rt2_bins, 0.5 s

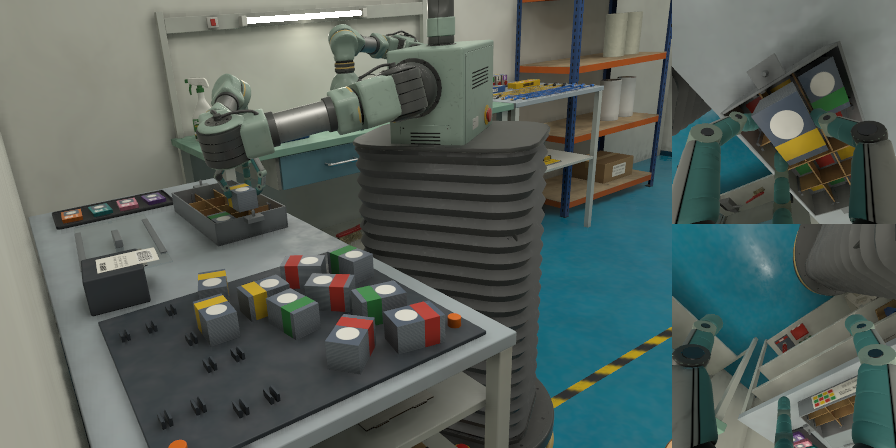R 384 -204 199, 0 0 -100, 10 100 1, 142, tips 0 -82 147, 71 41 147, -71 41 147. L 466 233 111, 0 0 -100, 51 86 0, 59, tips 0 41 147, 29 -21 145, -29 -21 145. Base. Camera -382 1279 478, 46 -82 -34, -88 -47 -8

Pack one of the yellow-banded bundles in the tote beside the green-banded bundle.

0 128 128 128 128 128 128 0 128 128 128 128 128 128 128 128 128 128 127 108 131 127 130 175 128 128 128 128 128 128 128 128 128 128 128 128
